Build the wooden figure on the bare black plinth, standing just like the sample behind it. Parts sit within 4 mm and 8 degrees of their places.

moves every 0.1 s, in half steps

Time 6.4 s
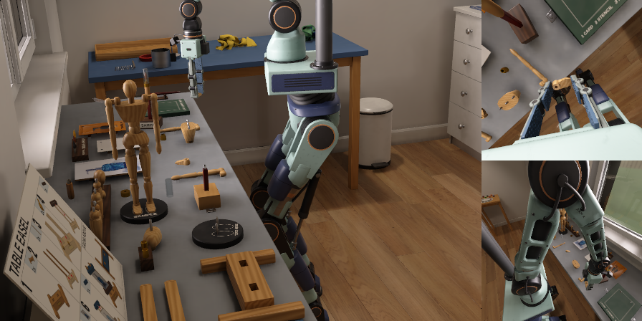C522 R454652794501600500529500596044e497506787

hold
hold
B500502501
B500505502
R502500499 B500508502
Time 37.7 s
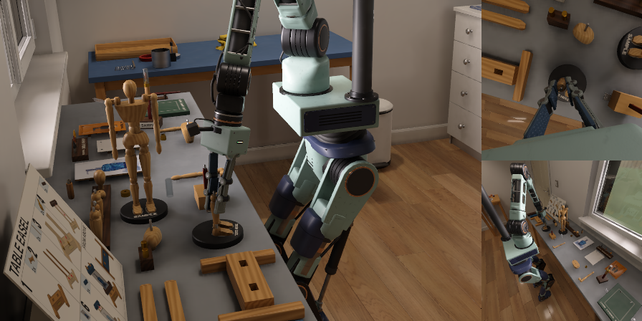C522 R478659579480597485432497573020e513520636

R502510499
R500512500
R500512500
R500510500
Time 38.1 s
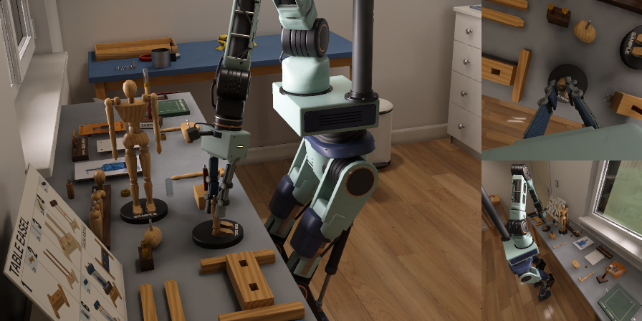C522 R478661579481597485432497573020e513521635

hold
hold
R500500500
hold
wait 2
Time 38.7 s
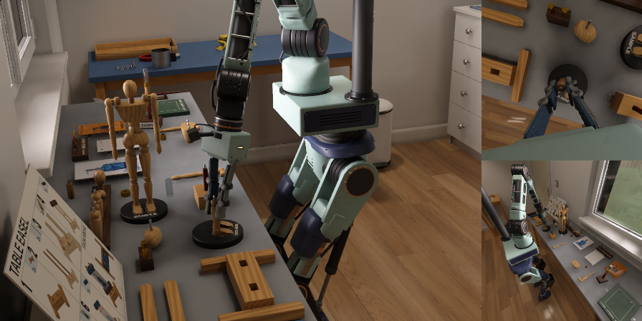C522 R478662579481597485432497573020e513521635

hold
hold
R500500500500500500518
hold
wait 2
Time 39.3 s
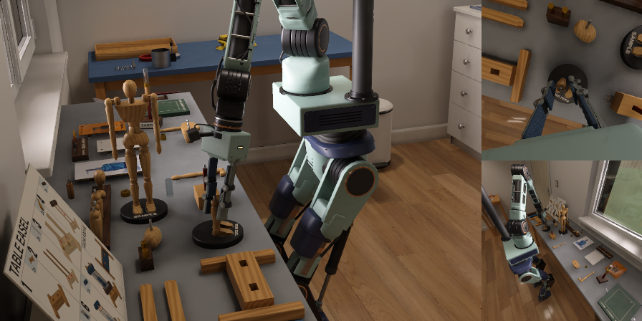C522 R478662579481597485432497573034e513521635

hold
hold
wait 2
R501490502
R502476503
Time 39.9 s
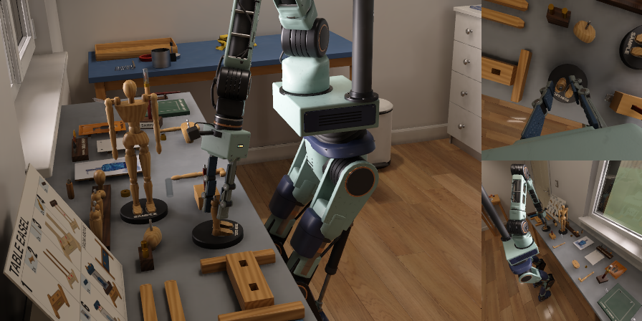C522 R478660579480597485432497573038e513521635

R504456507
R506440506
R504428507502504499500
R495424508501514497500
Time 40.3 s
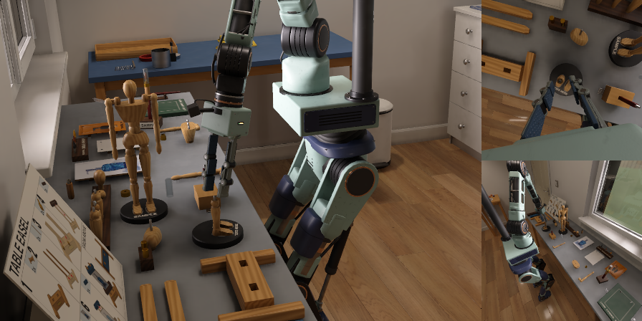C522 R479648581480597486433497574038e515514644

R469432507500528496500
R441448510501540495500
R416464509503550493500
R400478509503558493500
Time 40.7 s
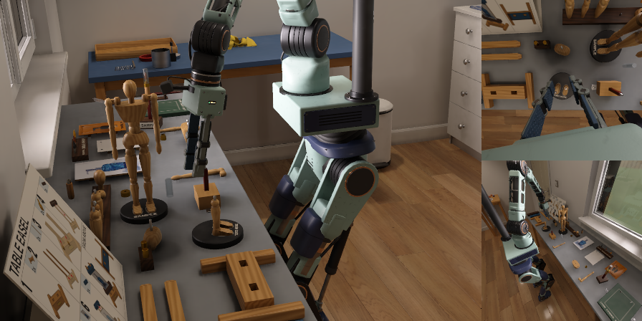C522 R465635583481598493461499592038e514512648

R393490509502560496500
R393498509502562499500
R396502509501564502500
R399506510501562502500
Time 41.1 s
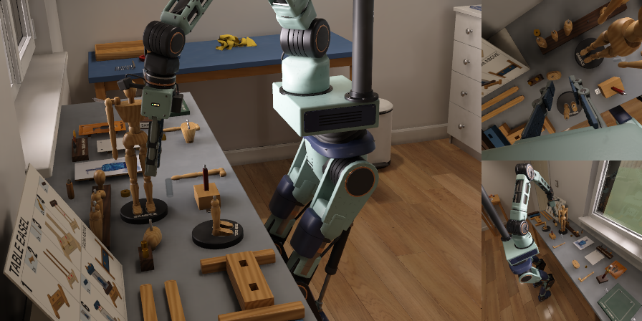C522 R441635585482598504508498600038e505520640

R403510510502562503500
R405516509503564505500
R412526504502564508500
R416534504501562509500
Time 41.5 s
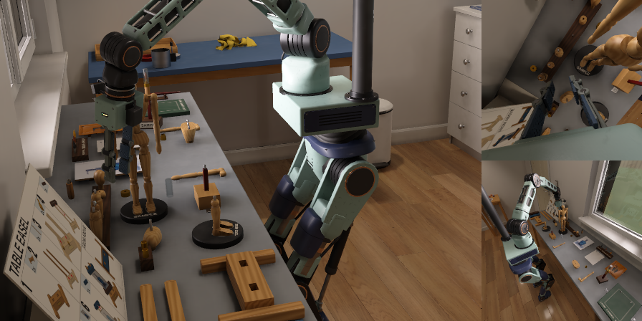C522 R423638587483598514549496587038e495535631

R428542501501548509500
R442546497500534507500
R460538496500522504500
R475526497500512504500
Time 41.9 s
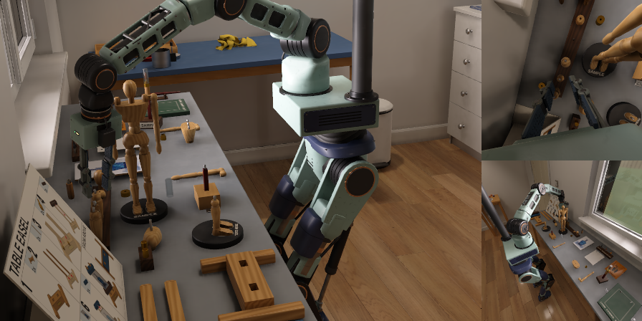C522 R410648586484597520573498568038e487551625

R489512497
hold
hold
R498528501
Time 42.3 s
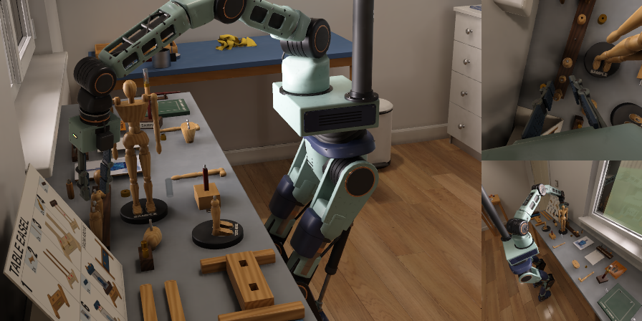C522 R409649586482596520574500568038e486553624

R497558502
R494572506
R494566506
R496544505
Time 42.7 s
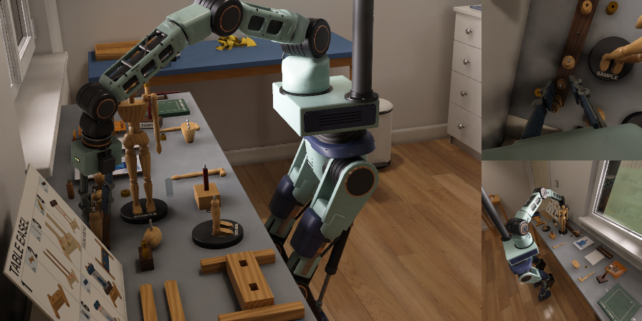C522 R408664588483596520574499568038e484560623

R497522502
R498508501
R500506500
hold
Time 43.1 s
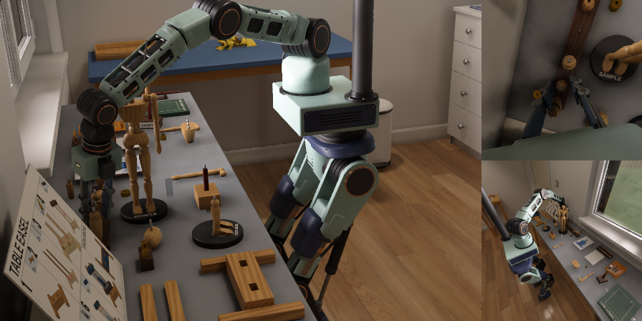C522 R408666588483596520574499568038e483562622

hold
R500500500500500500477
hold
hold
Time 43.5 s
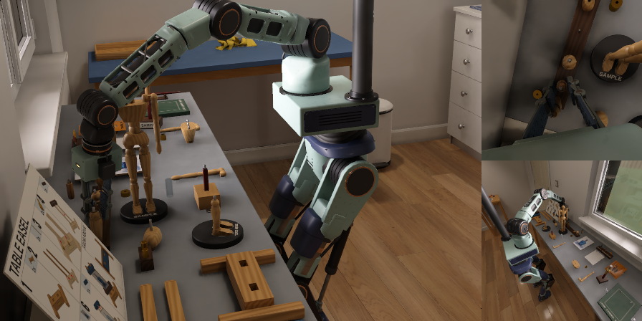C522 R408666588482596520574499568021e483562622

hold
hold
hold
R500498500500500500491
hold
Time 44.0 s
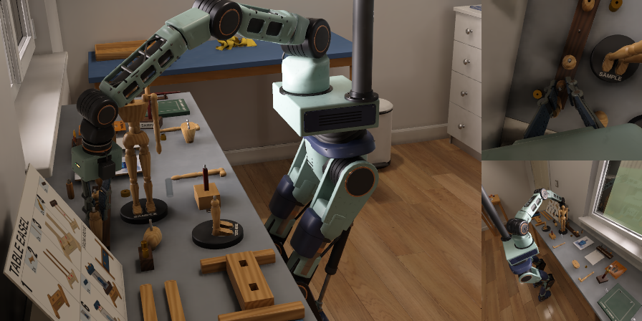C522 R408666588482596520574499568020e483562622

hold
hold
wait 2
R500490500
R500476500
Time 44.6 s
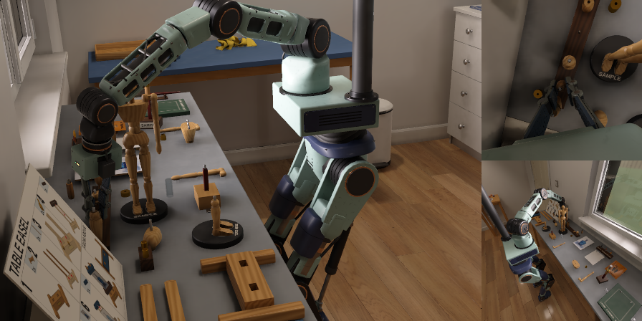C522 R408665588482596520574499568020e483561622

R500456500
R503442501
R518446503499508498500
R540460508499518498500
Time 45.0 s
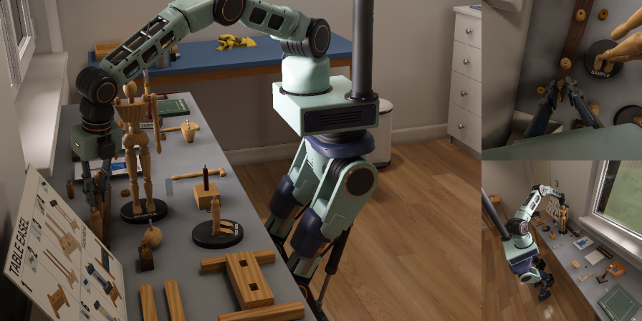C522 R410654588484597519576500565020e486554624

R574474511499528498500
R606484513499536498500
R619494512500540500500
R621500506502544499500
